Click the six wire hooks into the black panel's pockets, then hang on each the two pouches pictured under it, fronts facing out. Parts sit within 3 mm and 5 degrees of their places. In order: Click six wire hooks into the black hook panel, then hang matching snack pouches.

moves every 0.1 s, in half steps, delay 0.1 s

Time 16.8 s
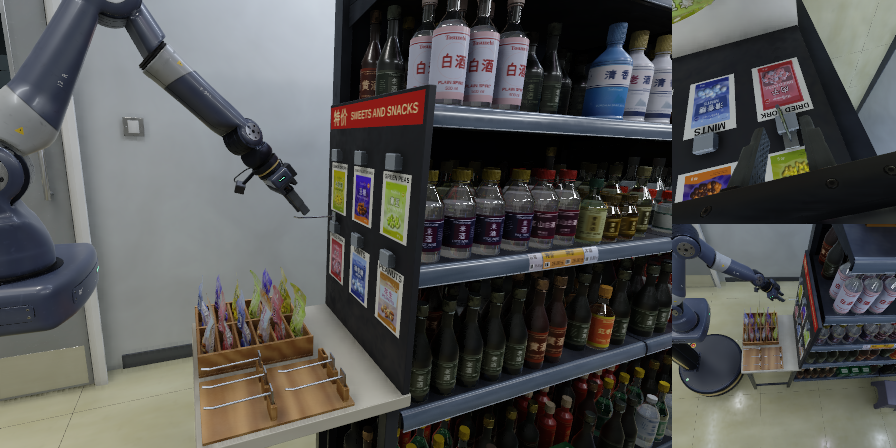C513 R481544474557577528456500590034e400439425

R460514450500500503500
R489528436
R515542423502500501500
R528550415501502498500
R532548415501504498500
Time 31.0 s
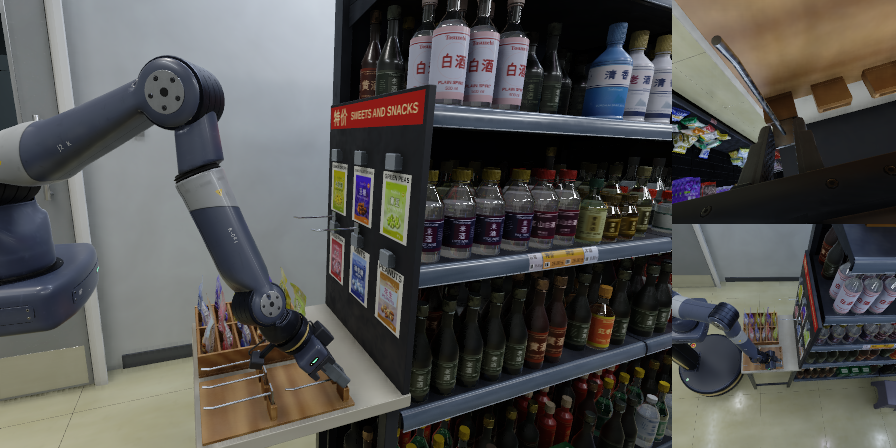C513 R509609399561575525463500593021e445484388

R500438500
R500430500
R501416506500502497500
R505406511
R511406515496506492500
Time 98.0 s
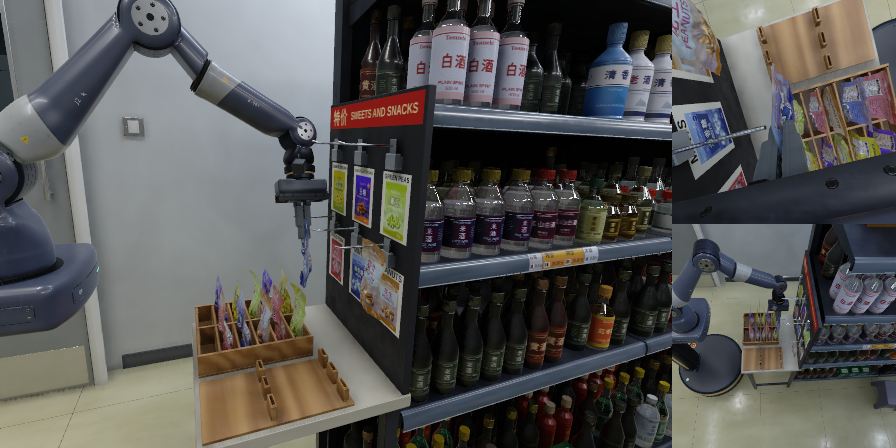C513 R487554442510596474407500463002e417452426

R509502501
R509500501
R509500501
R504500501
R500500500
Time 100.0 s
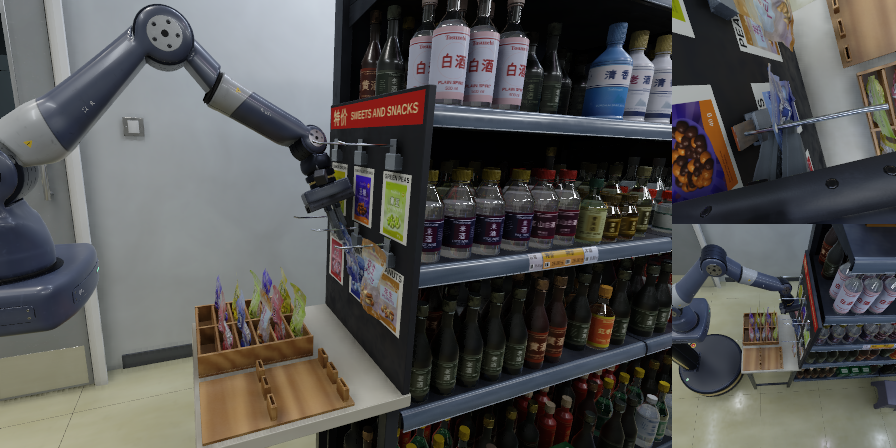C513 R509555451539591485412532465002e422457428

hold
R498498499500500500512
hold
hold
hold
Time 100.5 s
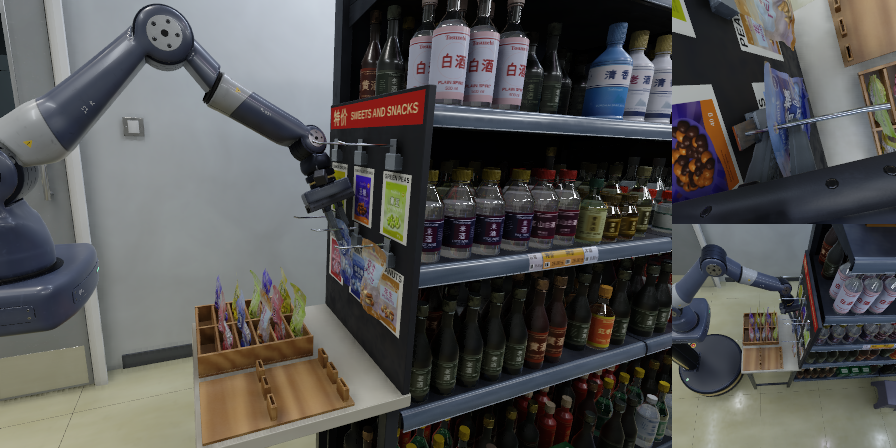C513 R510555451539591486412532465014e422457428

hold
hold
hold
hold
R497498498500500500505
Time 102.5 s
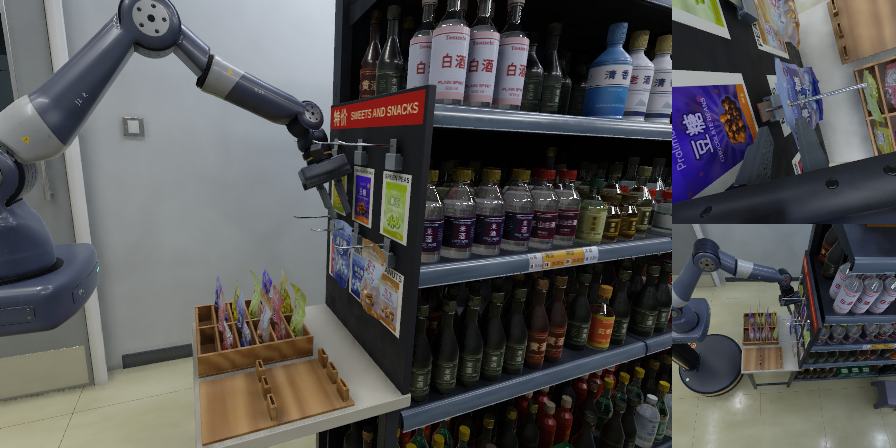C513 R507542453539591485412532465026e417452427

hold
R472498488500500500497
R444498478499500502496
R421496469
R408498465499500504497
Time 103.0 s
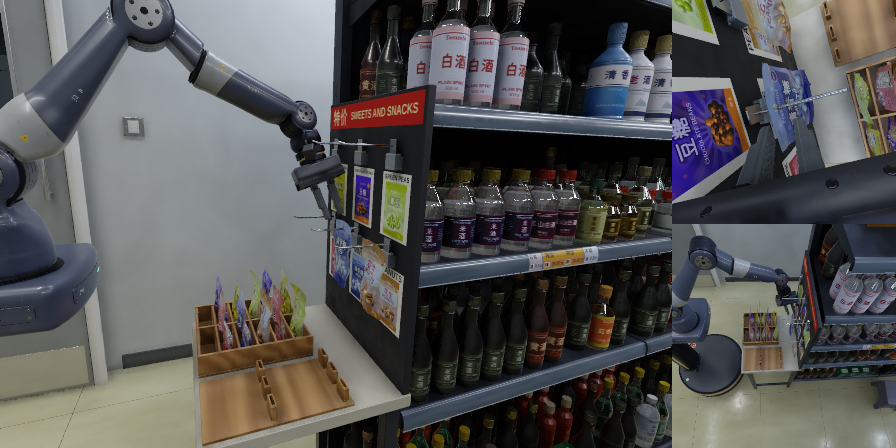C513 R500542450539591485412532464022e410445424

R400500462498500506500
R400504464
R400514469499500504500
R403526474498500506500
R405540482
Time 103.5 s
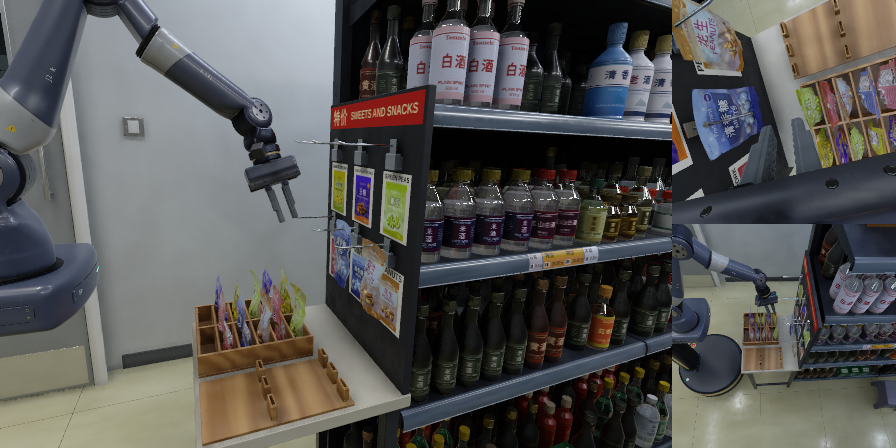C513 R473545441535592484411528464019e395435418

R408548489498502503504
R409552490
R413556492499500504500
R424562493
R437570495
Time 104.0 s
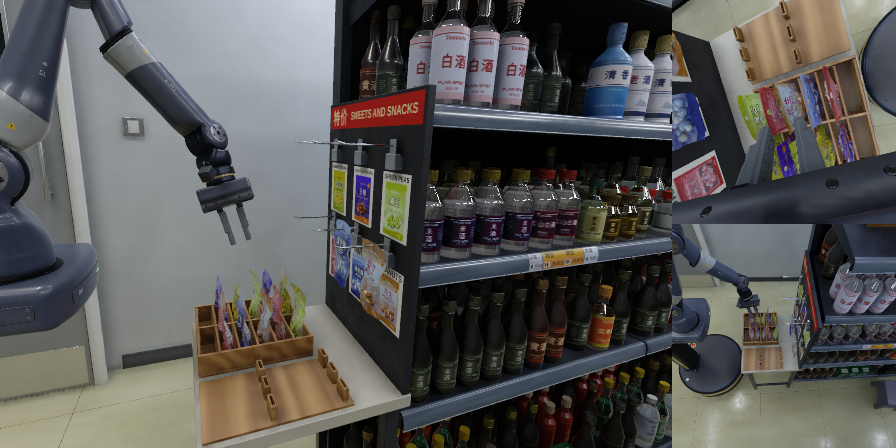C513 R448559438533593483410525464023e392434421

R462574498
R484572501
R496558502
R503542502
R504522501
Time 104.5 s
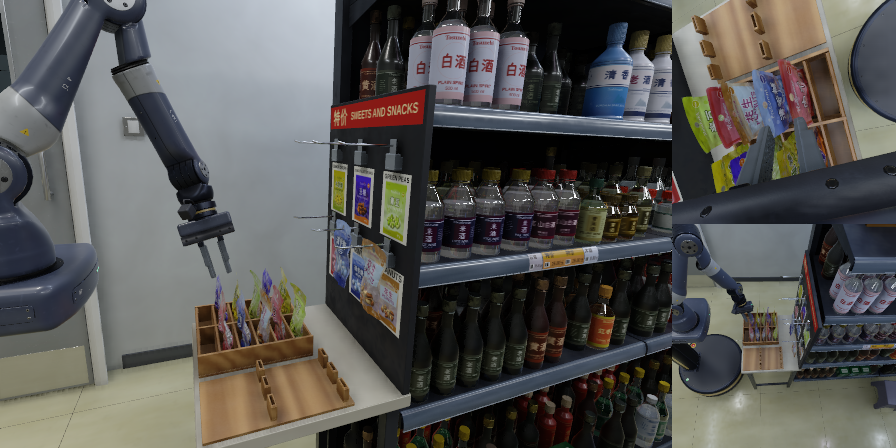C513 R441577438532593483410524464023e402443432

hold
hold
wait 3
R501498498
hold
hold
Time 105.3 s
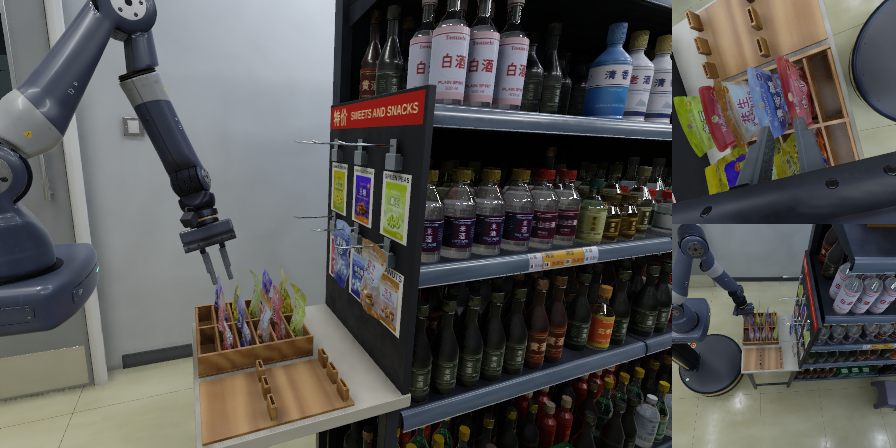C513 R442579438532593483410524464023e403444432

hold
R497510493494500515500
R495524489489500526500
R495536489491500528500
R495542487493500524500
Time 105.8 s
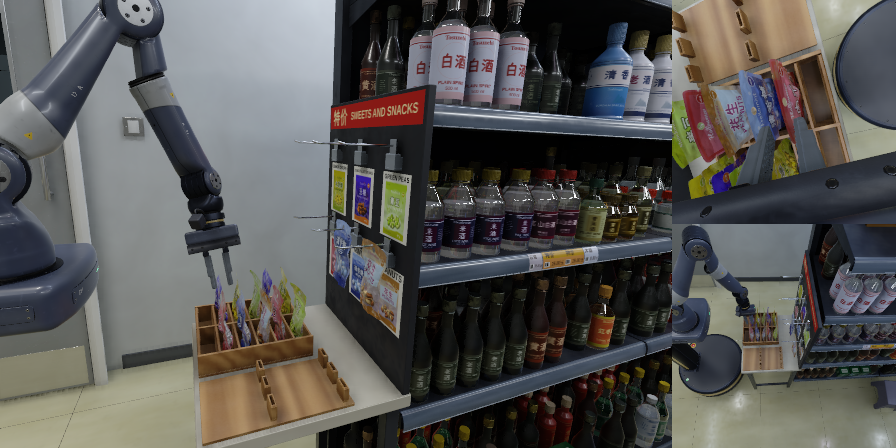C513 R441583436518596477407509463023e408448433

R497546483495500514500
R500546483498500506500
R500542486499500502500
R501534488
R500518493
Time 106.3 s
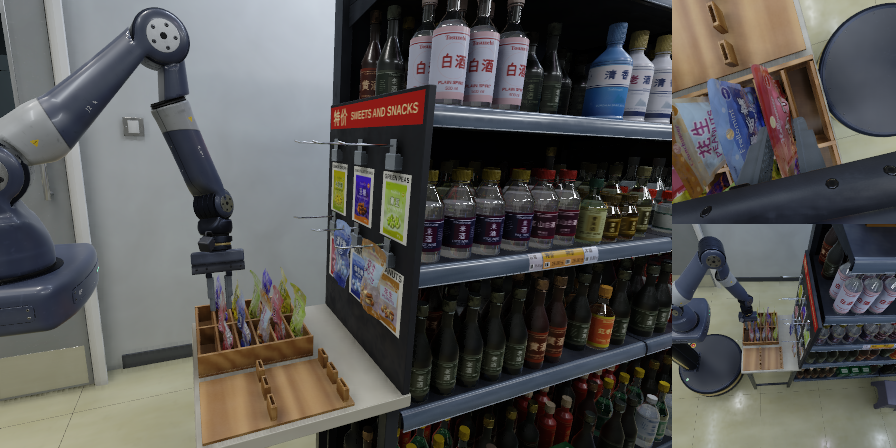C513 R441595433511596474407501463023e417457437

R500504497
hold
R498500499500500500477
hold
hold
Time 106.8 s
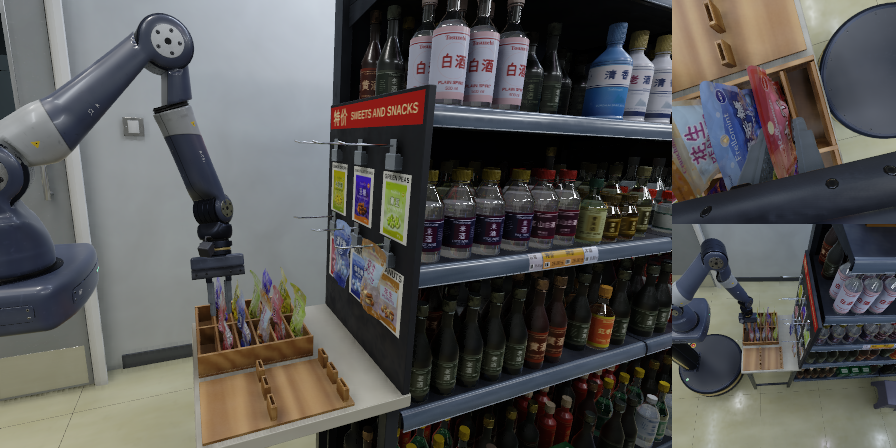C513 R441596433511596474407501463012e418458437

R500498497
hold
hold
hold
hold
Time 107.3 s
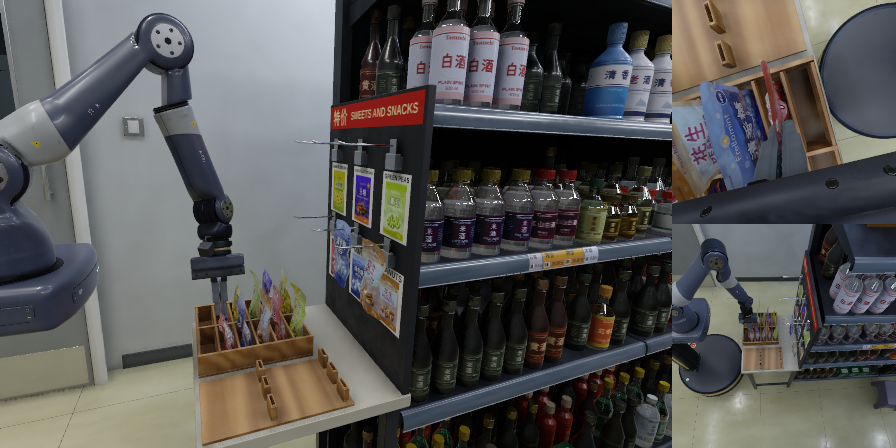C513 R441596432511596474407501463002e418458437

R498476499
R498448499
R498424499
R500410500
R500404500
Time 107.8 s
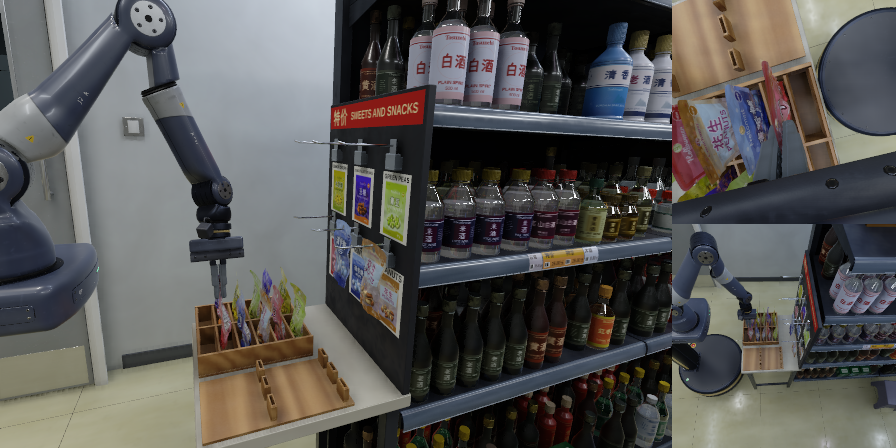C513 R441581433512596474407501463002e408446430

R498402499
R498404499
R500406500
R506422512
R516440526501500498500
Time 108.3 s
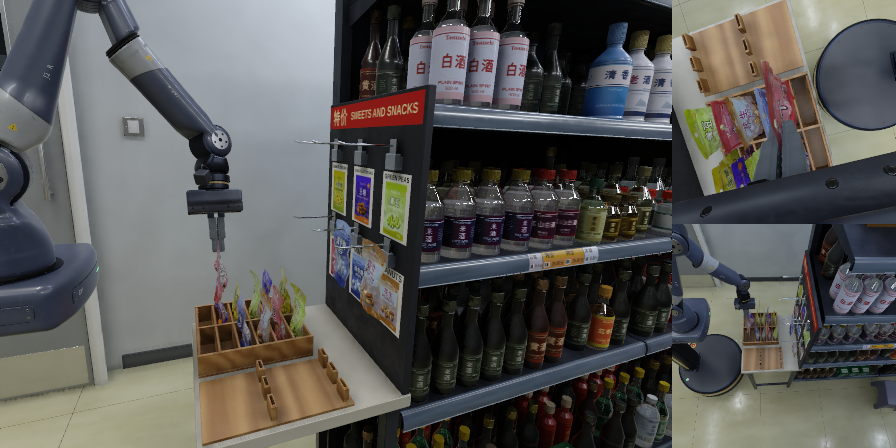C513 R442556434512596474407501463002e392434419

R530464548
R541484567501500496500
R547498579501500496500
R549500583503500495500
R548502582503500495500
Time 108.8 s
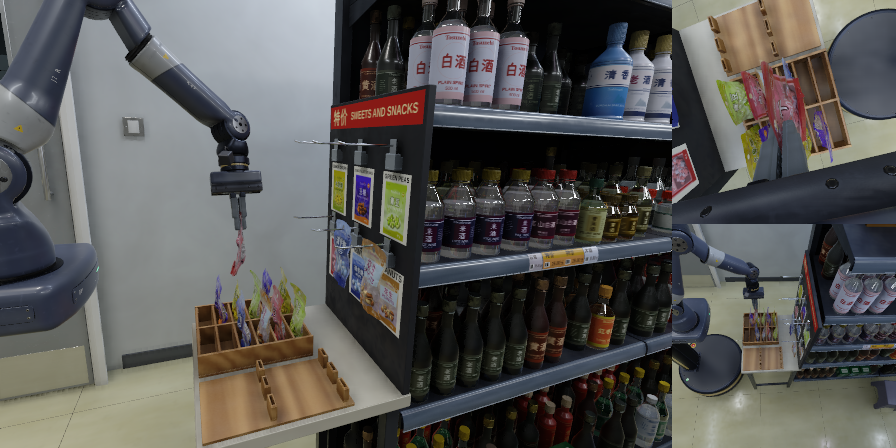C513 R451551450514596475407504463002e394436425

R549502580503500495500
R551502570
R553504557
R552506544498500503500
R549506532497500508500
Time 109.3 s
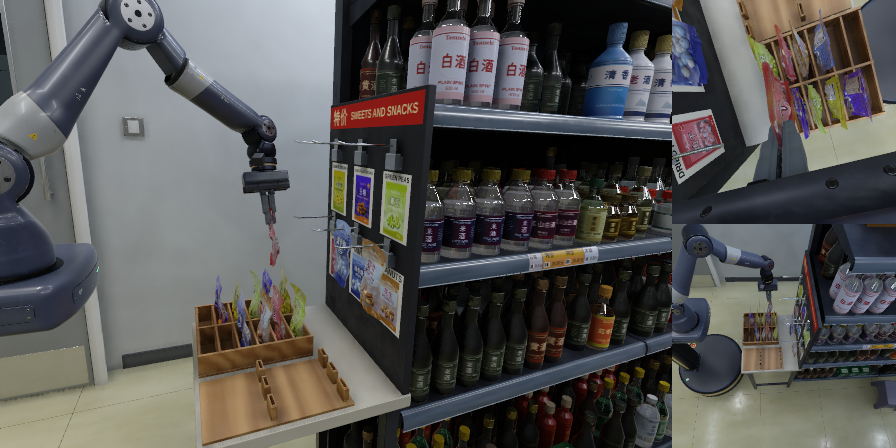C513 R467552471515596475407505463002e406449439

R542506520497500508500
R534504511498500506500
R517502504
hold
hold
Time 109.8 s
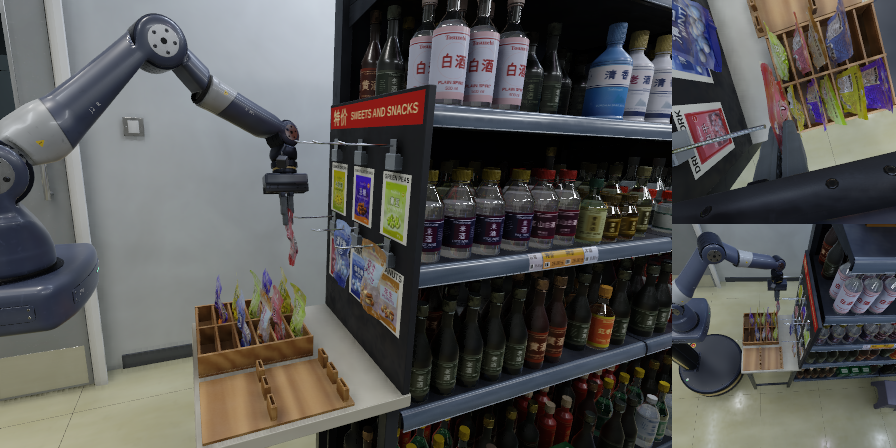C513 R474554475510596474407500463002e412456442

R500498497
hold
hold
R504498498
R511500498
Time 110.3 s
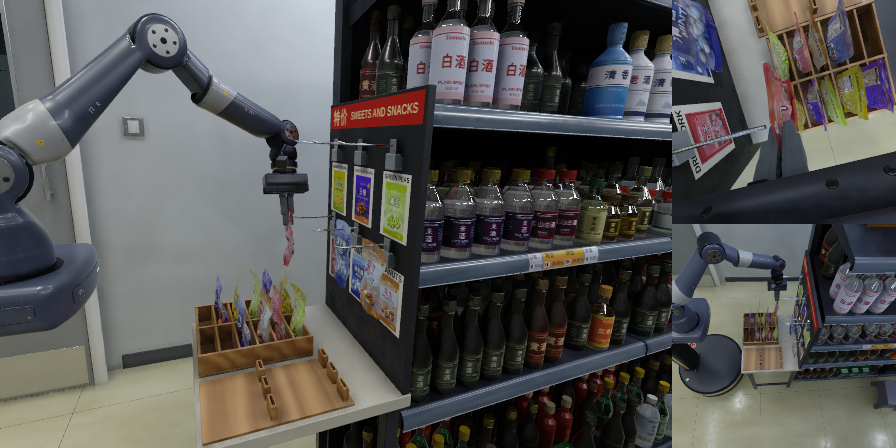C513 R474554475510596474407500463002e412456442

R513502499
R510502500
R509500501
R509500501
R506500499
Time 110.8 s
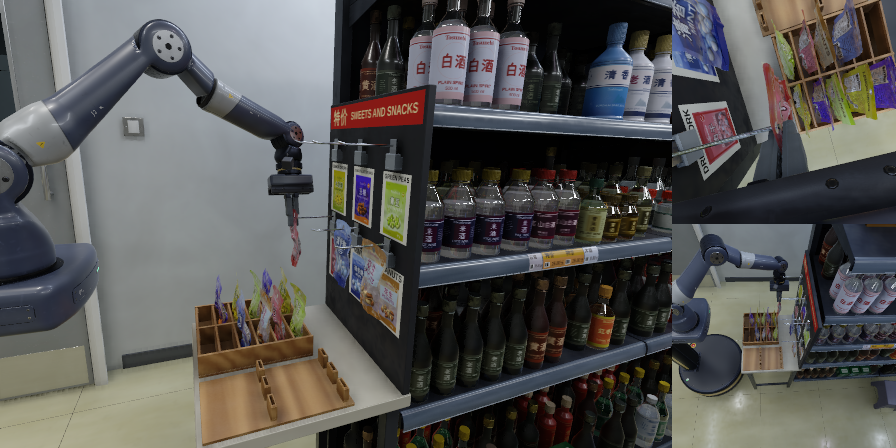C513 R478555475510596474407500463002e414459443

hold
hold
hold
hold
hold
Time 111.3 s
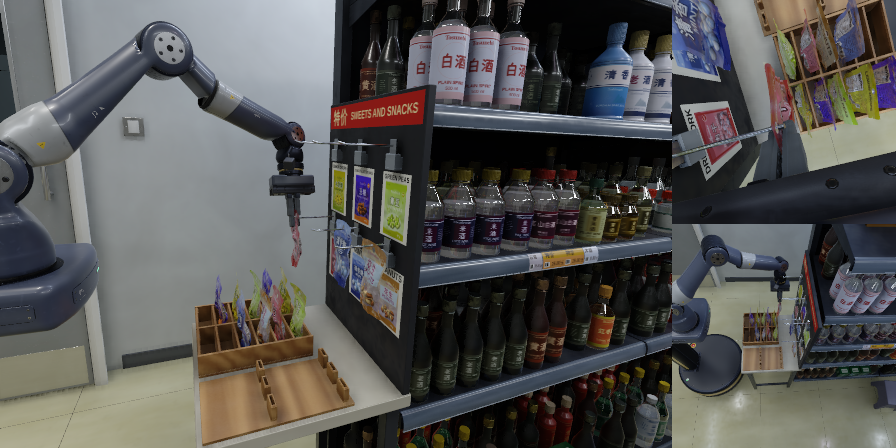C513 R478555475510596474407500463002e414459443

R497498498
hold
hold
hold
R513500502502498497500
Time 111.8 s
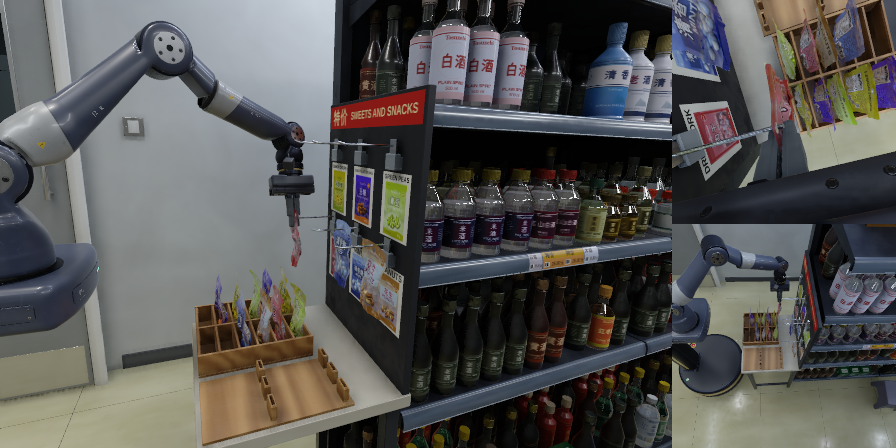C513 R478555475510596474407500463002e414459443

R531502507503498492500
R544502514507500483500
R549500517510500475500
R550496516511500471500
R550496516511500471500
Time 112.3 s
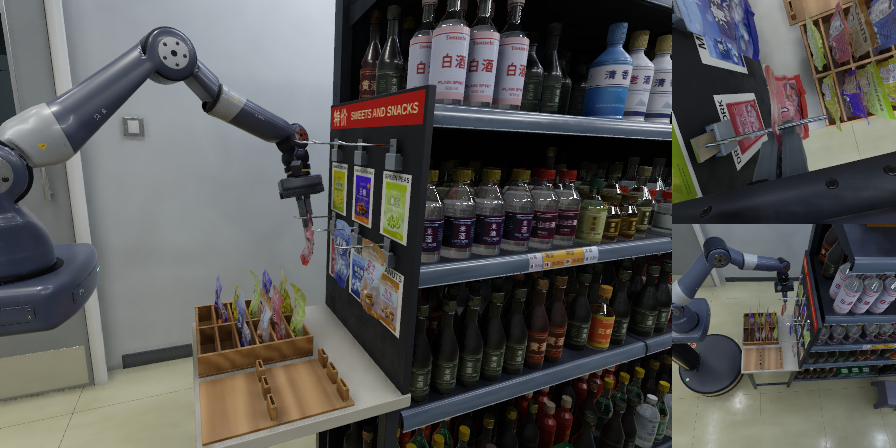C513 R488555479524595479408515463002e416461444

R541498514509500477500
R532498510507500483500
R517496504505500489500
hold
hold
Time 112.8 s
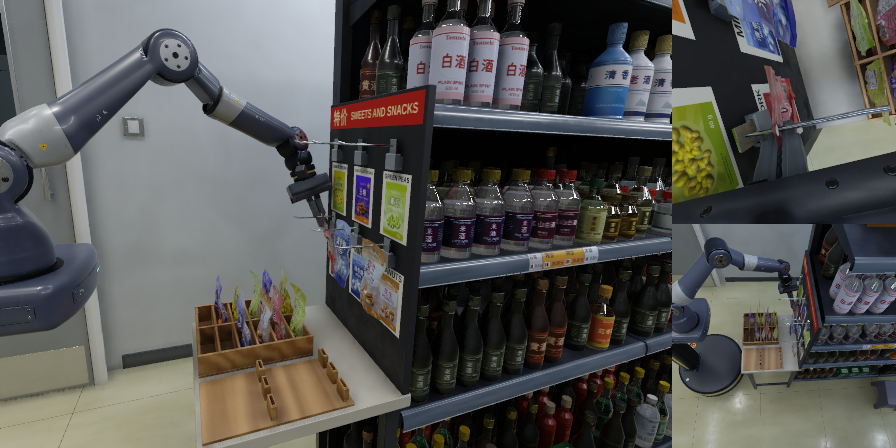C513 R497555482539591485412532465002e416462444

hold
R500498497500500500512
hold
hold
R498498499
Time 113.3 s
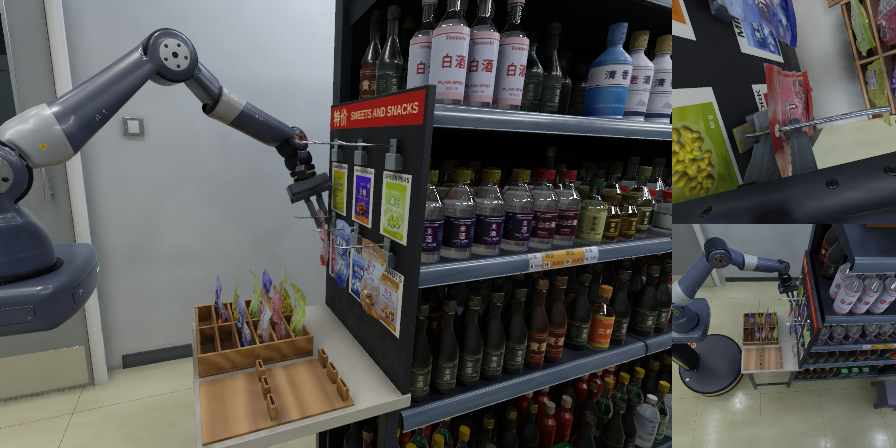C513 R497555482539591485412532465014e416462444

hold
hold
hold
hold
hold
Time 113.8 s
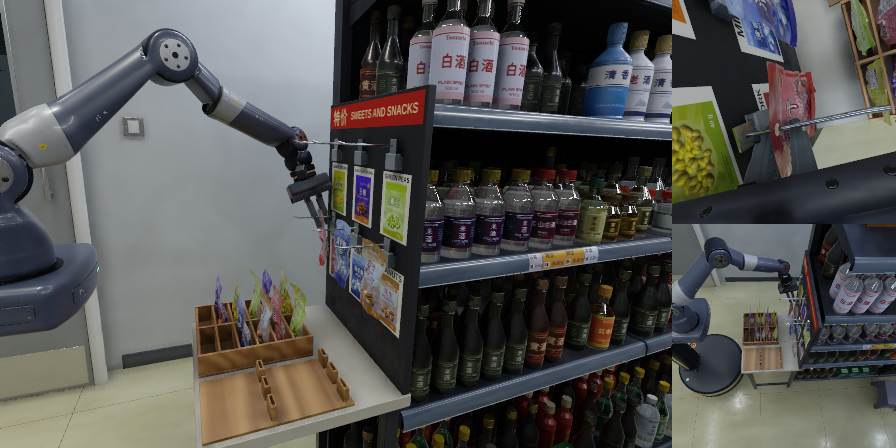C513 R497555483539591485412532465014e416462444

hold
hold
hold
hold
hold
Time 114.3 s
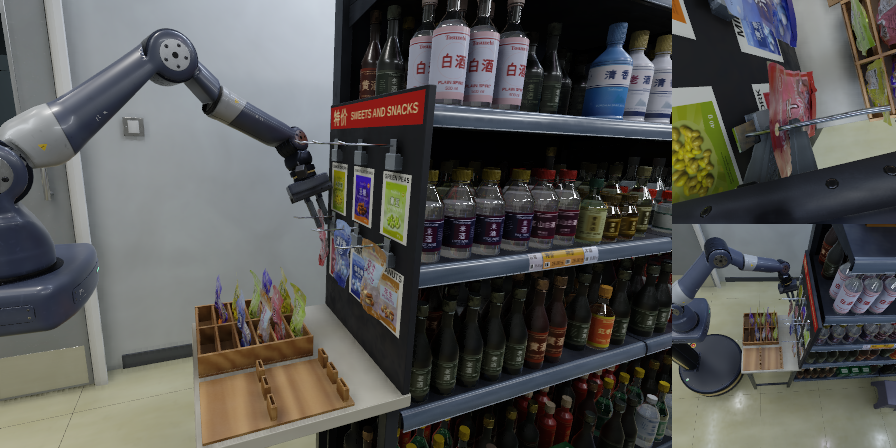C513 R497555483539591485412532465014e416462444

hold
hold
hold
hold
hold
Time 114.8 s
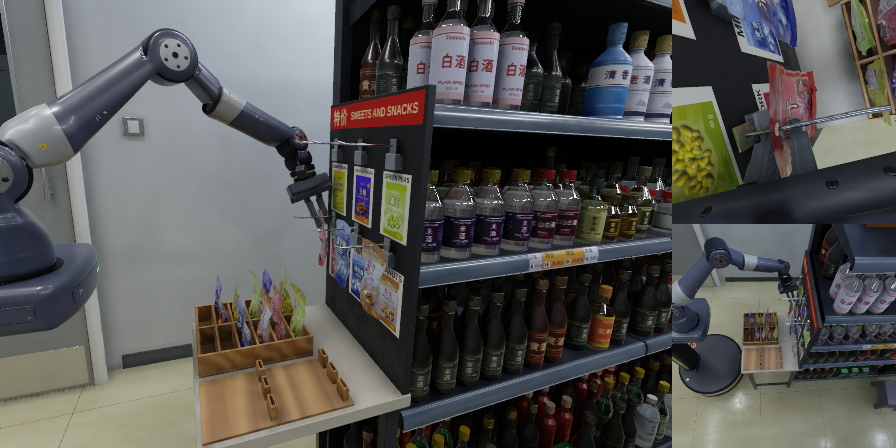C513 R497555483539591485412532465014e416462444

hold
hold
hold
hold
hold
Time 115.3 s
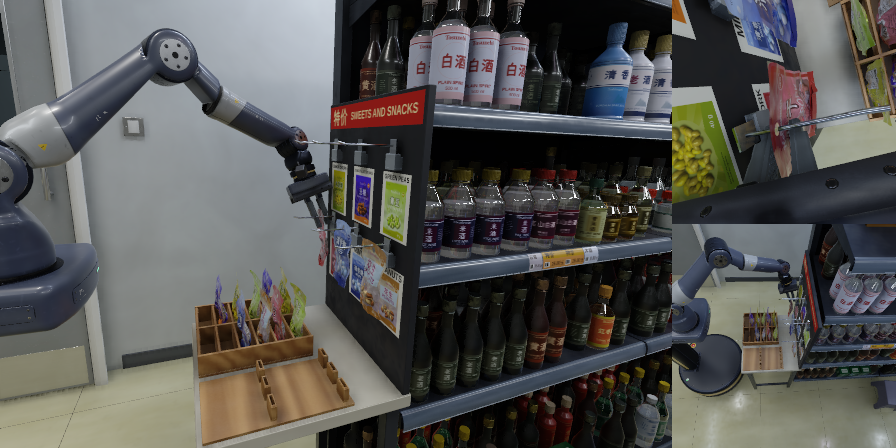C513 R497555483539591485412532465014e416462444

hold
hold
hold
hold
hold
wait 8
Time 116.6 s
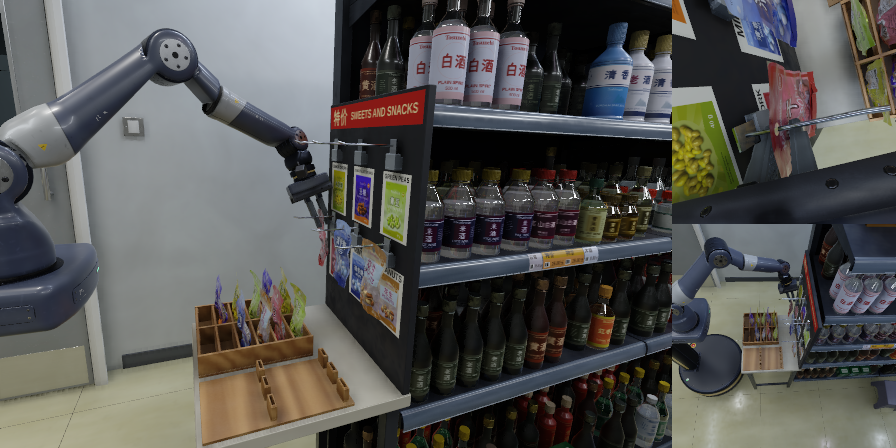C513 R497555483539591485412532465014e416462444

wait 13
R500498497500500500505
R495498497
R492498494
R492488497
R494476501500500500504
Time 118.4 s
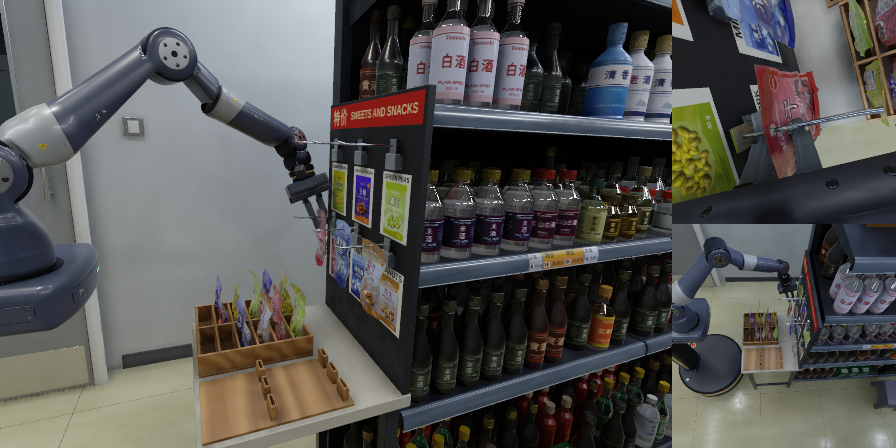C513 R496555482539591485412532465019e416461444

R495464507
R494454508
R494452508
R494458508
R497472505
